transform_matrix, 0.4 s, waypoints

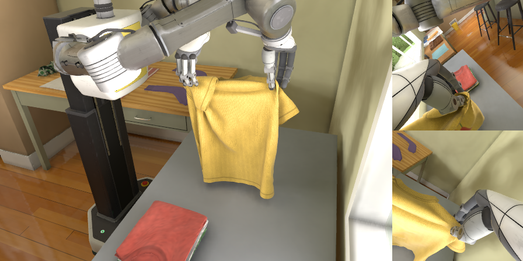R 713 -159 385, 1 1 -100, 9 100 1, 1, tips 17 43 133, 25 59 135, 7 61 136, -11 54 132. L 467 -160 362, 0 0 -100, 0 100 0, 1, tips 18 -44 132, 24 -61 134, 6 -61 134, -11 -58 132. Base. Camera 861 -892 700, -39 75 -53, 90 43 -5
right matrix: -0.996 0.088 0.006 0.713 0.088 0.996 0.005 -0.159 -0.006 0.006 -1.000 0.385; gripper: 0.001; thumb: 0.017 0.043 0.133; index: 0.025 0.059 0.135; middle: 0.007 0.061 0.136; ring: -0.011 0.054 0.132
left matrix: -1.000 0.000 0.001 0.467 0.000 1.000 0.002 -0.160 -0.001 0.002 -1.000 0.362; gripper: 0.001; thumb: 0.018 -0.044 0.132; index: 0.024 -0.061 0.134; middle: 0.006 -0.061 0.134; ring: -0.011 -0.058 0.132
base: 0.000 0.000 0.000

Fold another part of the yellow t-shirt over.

right matrix: -0.997 0.080 0.005 0.715 0.080 0.997 0.005 -0.169 -0.005 0.006 -1.000 0.397; gripper: 0.000; thumb: 0.018 0.055 0.129; index: 0.023 0.050 0.132; middle: 0.006 0.055 0.134
left matrix: -1.000 0.000 -0.001 0.466 0.000 1.000 0.002 -0.169 0.001 0.002 -1.000 0.372; gripper: 0.000; thumb: 0.018 -0.052 0.129; index: 0.024 -0.055 0.132; middle: 0.006 -0.059 0.133; ring: -0.011 -0.058 0.131
